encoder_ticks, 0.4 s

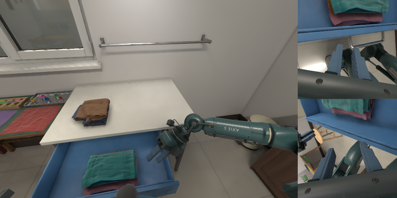R joints 56 54 -80 116 -78 52 35, 337 -71 872, -17 70 -70, 12 -69 -72, 47. L joints -5 101 -58 132 -6 -3 93, 237 288 801, 34 -49 -80, -35 -86 38, 18. Torso joints 394. Base. Camera 115 -13 1337, 79 -12 -60, -15 -99 0
2687,2663,1140,3367,1166,2640,2449,47,1989,3193,1384,3553,1976,2009,3105,18,394,0,0,2048

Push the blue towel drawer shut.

2695,2682,1147,3388,1171,2646,2453,61,2196,3145,1110,3552,1530,1911,3444,18,394,0,0,2048
